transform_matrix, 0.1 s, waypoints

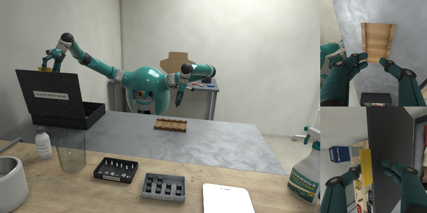R 707 -411 370, 65 -21 -73, -74 -1 -67, 40, tips 0 -30 144, 12 24 145, -12 31 146. L 464 315 163, 0 -17 -98, 100 1 0, 26, tips 0 22 145, 12 -21 147, -12 -21 146. Base. Camera 1731 409 621, -92 -15 -36, -18 98 3
right matrix: -0.134 -0.744 0.655 0.707 -0.978 -0.009 -0.210 -0.411 0.162 -0.668 -0.726 0.370; gripper: 0.040; thumb: 0.000 -0.030 0.144; index: 0.012 0.024 0.145; middle: -0.012 0.031 0.146
left matrix: -0.013 1.000 0.005 0.464 0.985 0.013 -0.175 0.315 -0.175 0.002 -0.985 0.163; gripper: 0.026; thumb: 0.000 0.022 0.145; index: 0.012 -0.021 0.147; middle: -0.012 -0.021 0.146
base: 0.000 0.000 0.000

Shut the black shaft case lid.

right matrix: -0.152 -0.753 0.641 0.681 -0.971 -0.006 -0.238 -0.412 0.183 -0.658 -0.730 0.374
left matrix: -0.012 1.000 0.005 0.464 0.987 0.013 -0.160 0.315 -0.160 0.003 -0.987 0.163; thumb: 0.000 0.023 0.145
